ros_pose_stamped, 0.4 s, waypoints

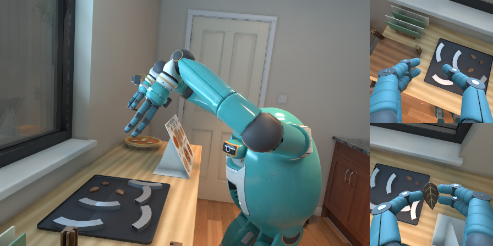R 578 -242 337, 55 -1 -84, -1 -100 1, 26, tips 0 -24 130, 12 19 131, -12 19 130. L 577 242 345, 54 2 -84, 1 -100 -1, 44, tips 0 31 146, 12 -30 146, -12 -30 146. Base. Camera 600 974 496, -23 -96 -17, -97 21 10
right_pose: {position: {x: 0.5779, y: -0.2417, z: 0.3366}, orientation: {x: 0.959, y: -0.002, z: 0.284, w: 0.007}}
right_gripper: {position: 0.0257}
right_thumb: {thumb_x: 0.0000, thumb_y: -0.0237, thumb_z: 0.1300}
right_index: {index_x: 0.0115, index_y: 0.0189, index_z: 0.1308}
right_middle: {middle_x: -0.0115, middle_y: 0.0193, middle_z: 0.1301}
left_pose: {position: {x: 0.5773, y: 0.2418, z: 0.3450}, orientation: {x: -0.959, y: -0.005, z: -0.282, w: 0.007}}
left_gripper: {position: 0.0437}
left_thumb: {thumb_x: 0.0000, thumb_y: 0.0311, thumb_z: 0.1456}
left_index: {index_x: 0.0115, index_y: -0.0297, index_z: 0.1465}
left_middle: {middle_x: -0.0115, middle_y: -0.0297, middle_z: 0.1465}
base: {forward: 0.0000, left: 0.0000, turn_left: 0.000}

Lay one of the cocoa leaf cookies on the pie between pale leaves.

right_pose: {position: {x: 0.5779, y: -0.2418, z: 0.3366}, orientation: {x: 0.959, y: -0.002, z: 0.284, w: 0.007}}
right_gripper: {position: 0.0105}
right_thumb: {thumb_x: 0.0000, thumb_y: -0.0202, thumb_z: 0.1289}
right_index: {index_x: 0.0115, index_y: 0.0158, index_z: 0.1295}
right_middle: {middle_x: -0.0115, middle_y: 0.0156, middle_z: 0.1285}
left_pose: {position: {x: 0.5772, y: 0.2416, z: 0.3451}, orientation: {x: -0.959, y: -0.005, z: -0.282, w: 0.007}}
left_gripper: {position: 0.0440}
left_thumb: {thumb_x: 0.0000, thumb_y: 0.0314, thumb_z: 0.1457}
left_index: {index_x: 0.0115, index_y: -0.0300, index_z: 0.1465}
left_middle: {middle_x: -0.0115, middle_y: -0.0300, middle_z: 0.1465}
base: {forward: -0.0225, left: -0.0651, turn_left: -0.027}
